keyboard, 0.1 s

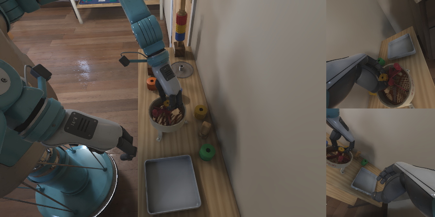R -110 343 136, 0 100 0, 99 0 -11, 36, tips 15 22 124, 24 72 126, 6 72 125. L 11 451 344, -1 100 1, -65 -1 76, 18, tips 14 -30 124, 24 -63 125, 5 -62 125. Base. Camera 586, -1 81 58, 100 1 0

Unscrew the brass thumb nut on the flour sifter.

L> q8 x15
